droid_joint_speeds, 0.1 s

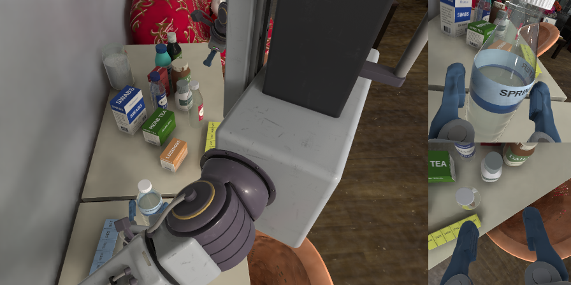R joints 152 65 37 138 74 9 136, 347 -324 1036, 45 -15 -88, 24 -93 28, 50. L joints 59 54 36 104 -58 -24 53, 276 128 865, 41 -91 -7, -91 -41 0, 72. Torso joints 598. Base. Camera -40 362 1536, 31 -57 -76, -88 -48 0

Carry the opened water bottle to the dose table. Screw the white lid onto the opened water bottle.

[0.01, 0.01, 0.00, 0.00, 0.01, 0.00, -0.01, 0.30, 1.00, 0.76, -0.72, 0.66, 0.78, -0.05, -0.30, 0.00, 0.000, 0.000, 0.000, 0.00]
